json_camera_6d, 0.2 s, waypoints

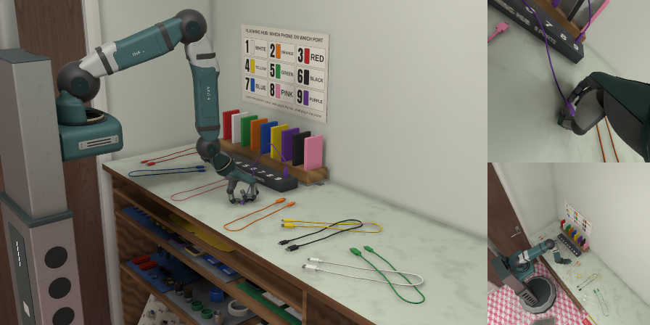R -2 133 1925, 0 95 31, 95 -9 29, 4, tips 18 33 106, 18 61 107, 7 43 73. Base. Camera 732, -1 -95 -32
{"arm": {"position": [-0.002, 0.133, 1.925], "rotation": [-0.306, -0.299, 0.904, 0.952, -0.094, 0.291], "gripper": 0.004, "thumb": [0.018, 0.033, 0.106], "index": [0.018, 0.061, 0.107], "middle": [0.007, 0.043, 0.073]}, "base": [0.000, 0.000, 0.000]}

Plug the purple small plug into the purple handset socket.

{"arm": {"position": [-0.004, 0.136, 1.925], "rotation": [-0.307, -0.299, 0.904, 0.952, -0.087, 0.294], "gripper": 0.003, "thumb": [0.018, 0.032, 0.106], "index": [0.017, 0.061, 0.107], "middle": [0.007, 0.044, 0.075]}, "base": [0.000, 0.000, 0.000]}
